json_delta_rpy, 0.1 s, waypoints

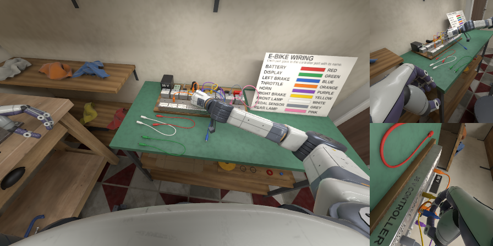R 635 -114 92, 85 -28 -44, 31 95 0, 1, tips 18 35 106, 19 56 108, 7 45 63, -10 43 56, -22 42 51. L 390 479 183, -25 -49 -84, -75 64 -15, 24, tips 15 -28 124, 21 -66 125, 4 -66 125, -12 -67 122, -27 -69 109. Base. Camera 125 -4 536, 61 -3 -79, -5 -100 0

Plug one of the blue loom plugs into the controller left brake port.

{"right": {"position": {"x": -0.2, "y": 0.8, "z": 0.0}, "rotation": {"roll": 0.0, "pitch": 0.2, "yaw": 0.0}, "thumb": {"thumb_x": 0.9, "thumb_y": 9.4, "thumb_z": -5.1}, "index": {"index_x": 1.2, "index_y": -9.4, "index_z": -5.3}, "middle": {"middle_x": 0.0, "middle_y": 0.0, "middle_z": -0.1}, "ring": {"ring_x": 0.1, "ring_y": 0.9, "ring_z": -0.8}, "little": {"little_x": 0.5, "little_y": 0.0, "little_z": -0.1}}, "left": {"position": {"x": 0.1, "y": -0.7, "z": 0.2}, "rotation": {"roll": 0.4, "pitch": -0.1, "yaw": 0.4}, "grip": 0.24, "thumb": {"thumb_x": 0.1, "thumb_y": 0.0, "thumb_z": 0.0}, "index": {"index_x": 0.0, "index_y": -0.2, "index_z": -0.7}, "middle": {"middle_x": 0.0, "middle_y": 0.7, "middle_z": 0.5}, "ring": {"ring_x": 0.0, "ring_y": 0.1, "ring_z": 0.0}, "little": {"little_x": 0.1, "little_y": 0.1, "little_z": 0.0}}, "base": {"forward": 0.0, "left": 0.1, "turn_left": 0.0}}
